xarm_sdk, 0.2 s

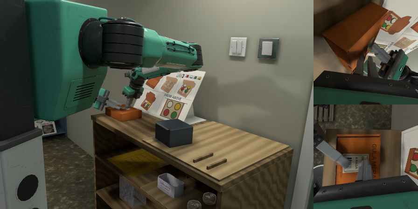R 680 55 858, 13 41 -90, 96 -29 1, 0. L 635 86 861, 34 -87 -35, 41 -20 89, 10. Base. Camera -553 -598 1216, 90 35 -24, 37 -93 3
right.set_servo_cartesian([680.4, 54.9, 858.3, 179.5, -25.3, 73.4])
right.set_gripper_position(0)
left.set_servo_cartesian([635.1, 85.8, 861.5, 111.7, 17.0, 27.7])
left.set_gripper_position(79)
base.move(0.0, 0.0, 0.0)

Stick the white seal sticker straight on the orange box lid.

right.set_servo_cartesian([680.3, 55.0, 854.0, 179.5, -25.2, 73.4])
left.set_servo_cartesian([633.8, 87.4, 862.8, 111.8, 17.2, 27.4])
left.set_gripper_position(89)
base.move(0.1, 0.1, 0.0)
